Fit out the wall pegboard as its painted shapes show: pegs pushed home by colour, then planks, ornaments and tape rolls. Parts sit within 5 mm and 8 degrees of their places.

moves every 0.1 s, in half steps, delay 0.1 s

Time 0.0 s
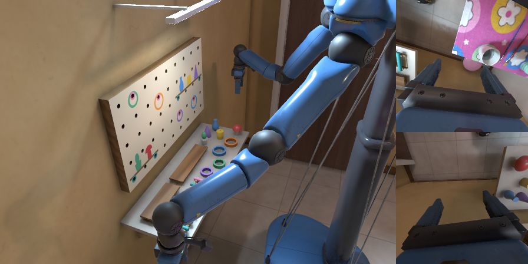C533 R550693663500600500473500404094e600647602 L475694370500600500473500404094e539620415

hold
B500503499
B498510496
B496519492
B495528489
L501504492 B494536486
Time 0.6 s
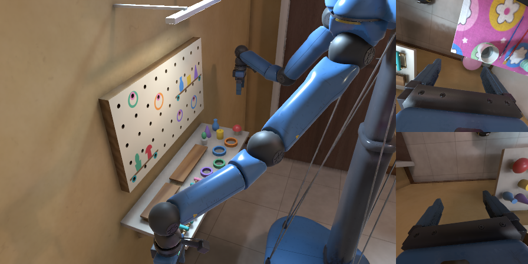C533 R553694660500600500471500404094e601647598 L472693369500600499471499404094e538620413

B493542484
B492546482
R500498498 B492548482
B492548481
B492545482
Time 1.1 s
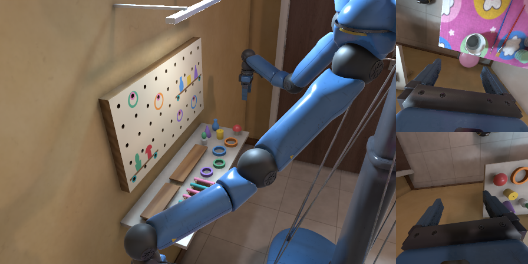C533 R559693639500600500465500406094e604647576 L461694353500600500465500406094e530620395

B493541483
B494535486
B495529489
B496520492
B498511495
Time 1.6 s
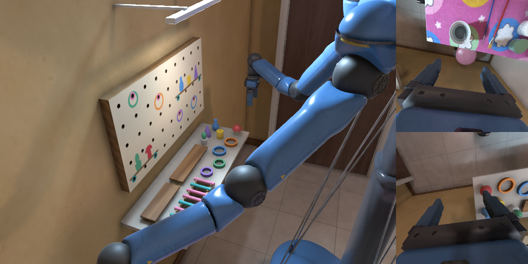C533 R564693622500600500460500408094e605647556 L450694343500600500460500408094e521620380

hold
hold
hold
hold
hold
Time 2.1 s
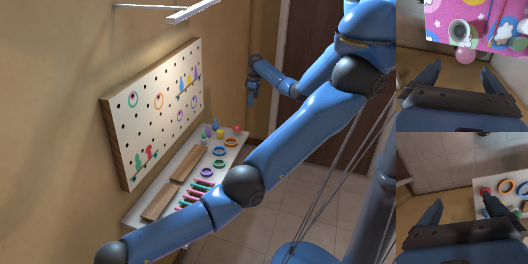C533 R565694622500600500459500409094e606647554 L449693344500600500459500409094e519620379

hold
R488496476501500504497 L504492518504500505500 B500500500
R473498456505500509491 L509480541506500513500
R465498442506500511500 L516470562508500518500
R459496431504500513485 L519464574509500522500
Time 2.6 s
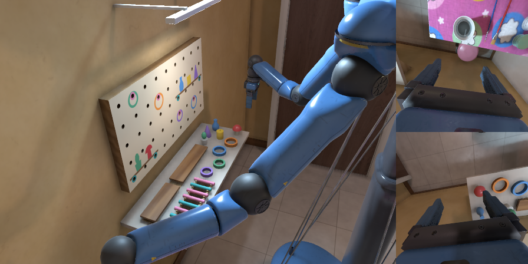C533 R561693615496600502459501409094e607649550 L450691349494600503460500409094e524628382

R453494418505500515500 L522462581512500524500
R449494411507500517494 L523458585512500525500
R446494408508500518500 L522456588513500527500
R446494410508500518494 L520456588513502527500
R449494411507500517500 L520456590513502527500
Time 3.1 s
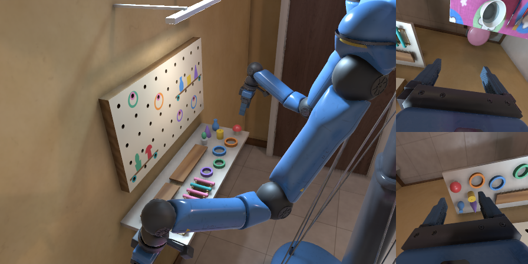C533 R547692592481598509459500409068e611657534 L456679371470595512460499408094e542647393

R449494411505500517494 L523454591515500527500
R446492410505500517500 L523454591515500527500
R446492410508500518495 L523454591513502527500
R446492410508498518500 L522454589513500527500
R448492409505498517494 L522452588515500527500
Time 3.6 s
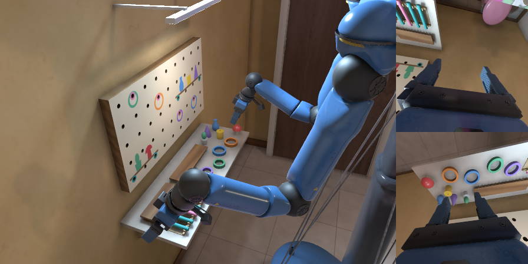C533 R533690568466592516459501409057e618660520 L462667396447582523459499409094e558656403

R446492410505500517500 L520454584512502525500
R446494410508500518494 L518460576512502524500
R448494409508500518500 L514468558510500518500
R448492409505500517494 L511476541506500513500
R446492410505498517500 L505486523503500510500
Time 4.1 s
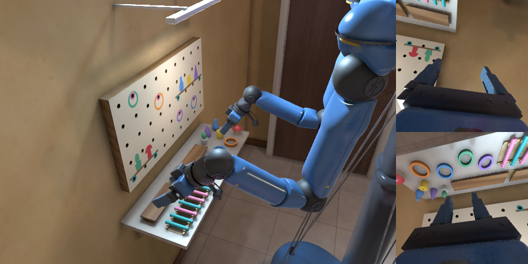C533 R518688543451584523459501409039e622661514 L467656416432566530460500408094e572660410

R446490410507498517495
R448490408507500517500
R446492408508500518495
R450492415507500517500
R456492422505498515500
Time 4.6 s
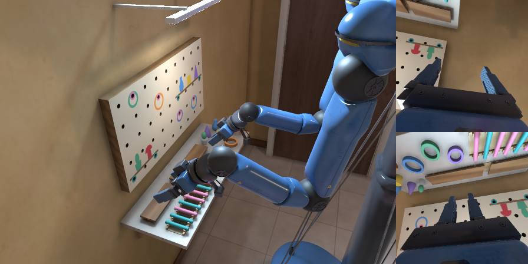C533 R504686517438573529459501409029e618661511 L467655418430564531460500409094e574661411

R465492438504498513500
R475494455503500510500
R486496475
R495498491501500502497
R500500500500498500497
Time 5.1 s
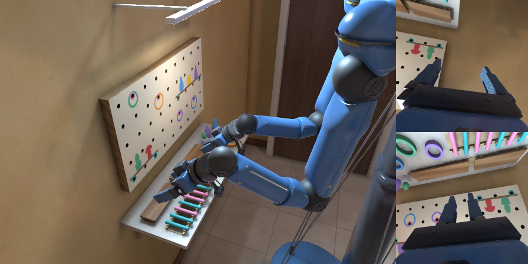C533 R496684505432567531459500409029e612659507 L467655417430564531460500409094e574661411

hold
R501500502500500500500
hold
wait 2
R500502500 L500502500
R500512500e500512500 L500512500e498512501
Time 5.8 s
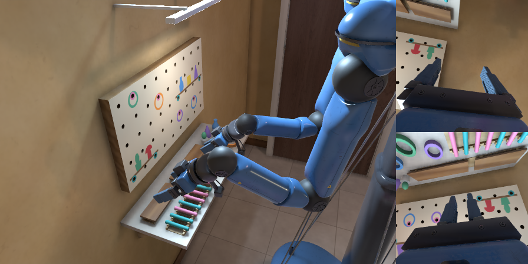C533 R496684505432567530459500409026e612659507 L467655418430564531460500409094e574661411

R500526500e500528500 L502526499e497528499
R500538500e500540500 L502538499e497540499
R500544500e500542500 L500546500e500542500
R500550500e502542499 L500552500e504542501
R500550500e502542499 L501548502e504542501
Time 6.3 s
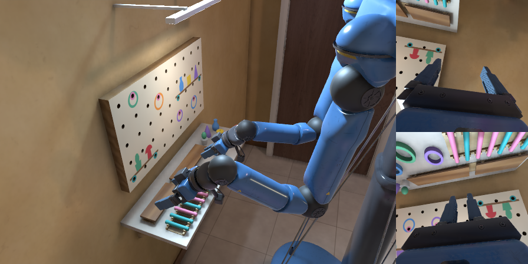C533 R496692505432567530459500409026e612667507 L467663417430564531460500409094e575668411

R502544499e500542500 L501542502e500542500
R502538499e500542500 L500540500e497542499
R500538500e500542500 L500540500e497542499
R500542500e500542500 L502542499e500542500
R500542500e500542500 L502542499e500542500
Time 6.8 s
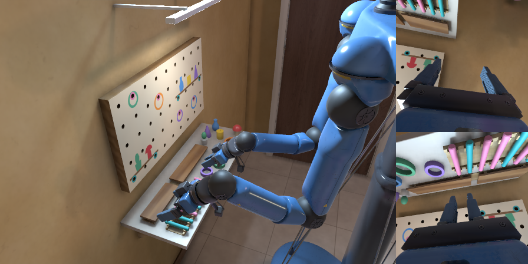C533 R496705505432567530459500409026e612679507 L467676418430564531460500409094e575680411

R500542500e500542500 L500540500e497542499
R500540500e500542500 L500540500e497542499
R500540500e500542500 L500540500e497542499
R500540500e500542500 L500540500e497542499
R500536500e500542500 L500536500e496542499
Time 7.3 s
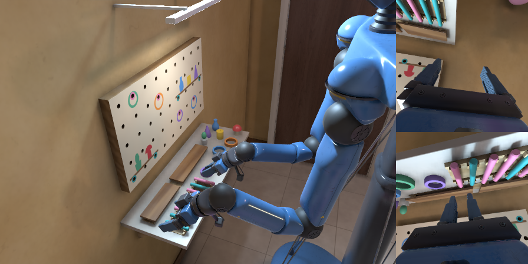C533 R496717505432567530459500409026e612690507 L467688418430564531460500409094e575692411

R500526500e497538499 L500526500e491538499
R500512500e497522499 L500512500e493522498
hold
hold
hold
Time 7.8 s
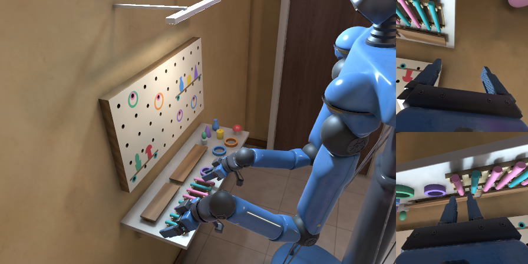C533 R496722505432567530459500409026e612698507 L467693418430564531460500409094e574699411

hold
R500504500
R497520503
R492538507
R492540507
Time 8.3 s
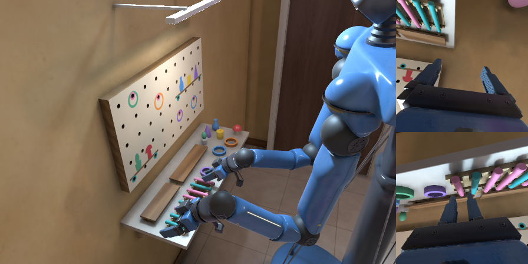C533 R496724505432567530459500409026e612698507 L467693418430564531460500409094e574699411

R493534504
R496520501
hold
L502500499
R500498500500500500474
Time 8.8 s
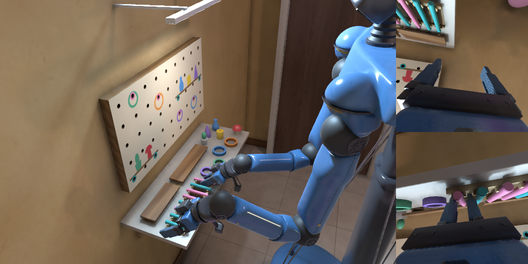C533 R494732506432567530459500409026e612698507 L467694418430564531460500409094e574699411

hold
R500500500
hold
hold
hold
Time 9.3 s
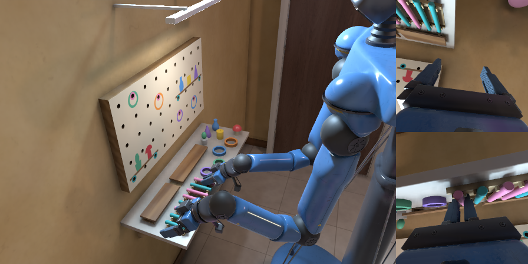C533 R494731506432567530459500409014e612698507 L467694418430564531460500409094e574699411

hold
hold
R502476506
R502448514
R505434534
R507432556
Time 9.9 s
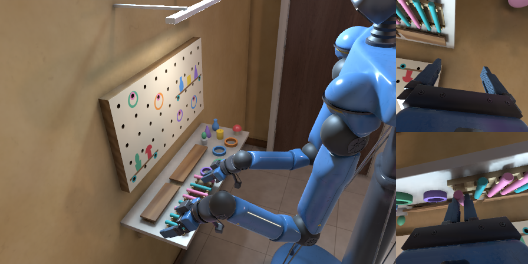C533 R494726507432567530459500409014e612698507 L467694418430564531460500409094e574699411

R509436575
R511442587
R510446591
R510448591
R509448589
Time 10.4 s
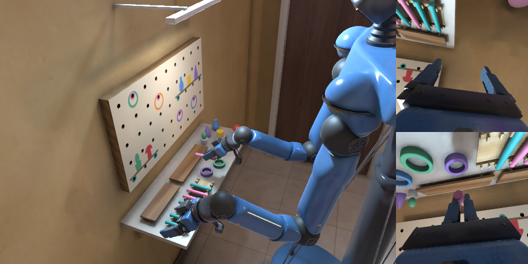C533 R497709528432567530460500409014e612698511 L467694418430564531460500409094e574699411

R512448591
R512448591500502500500
R510448591
R510448591
R512448591
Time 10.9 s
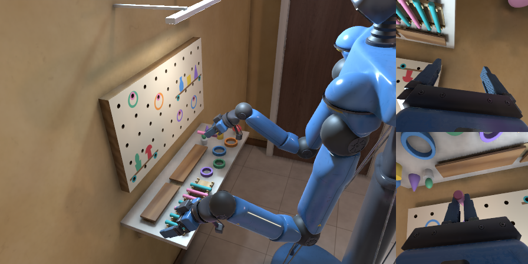C533 R500695553432567530459500409014e606696518 L467694418430564531460500409094e574699411

R512448591
R510448591
R509450587
R506452584
R495460575
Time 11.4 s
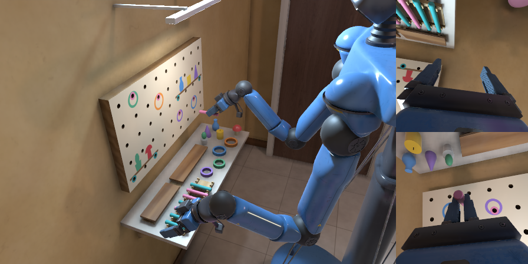C533 R503681578432567530459500409014e597692530 L467694418430564531460500409094e574699411

R483468566
R475480548
R475490527
R485496511
hold
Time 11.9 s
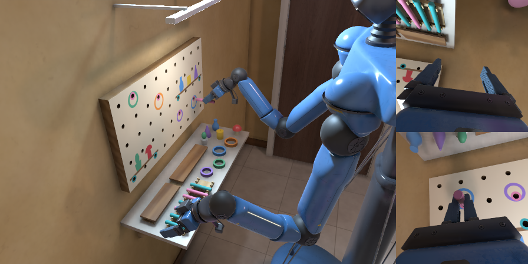C533 R498674593433567530459500409014e589685540 L467694418430564531460500409094e574699411

hold
hold
hold
hold
R496500501
